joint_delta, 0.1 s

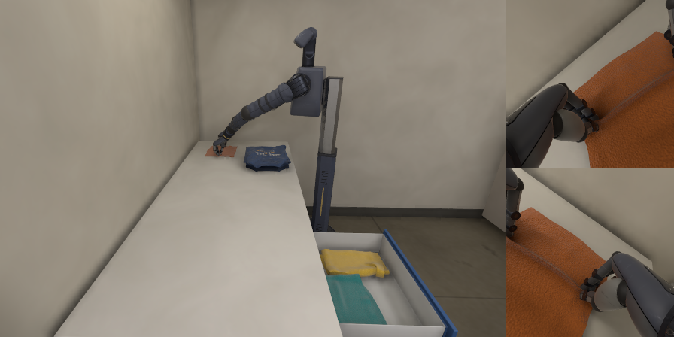R joints 53 19 -67 32 88 -31 -23, 686 -195 817, -5 15 -99, 94 35 1, 0, tips 16 37 125, 22 51 126, 8 52 125, -12 47 121, -27 49 110. L joints 61 -4 -103 41 34 -49 89, 643 -18 817, 1 -5 -100, -98 -20 0, 0, tips 15 -38 125, 21 -52 126, 3 -50 125, -13 -47 122, -28 -49 110. Torso joints 828. Base. Camera -163 1764 1487, 27 -88 -38, -96 -30 0

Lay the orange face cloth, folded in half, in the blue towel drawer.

R500489508476511497476500t505546471i496473485m498488493r500501500l500500500 L494491500476504511491500t507453471i497528485m502512494r500500500l500500500 B500500500
